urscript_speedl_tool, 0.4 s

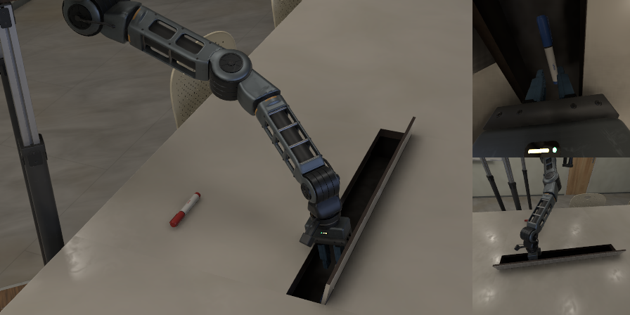R 180 1246 1436, 16 99 -5, -90 16 41, 26. Camera 1941, -2 55 84, 100 4 0

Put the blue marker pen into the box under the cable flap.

speedl(in_tool([-0.001, -0.001, -0.022, 0.00, 0.00, 0.00]), a=5)
rq_move(188)
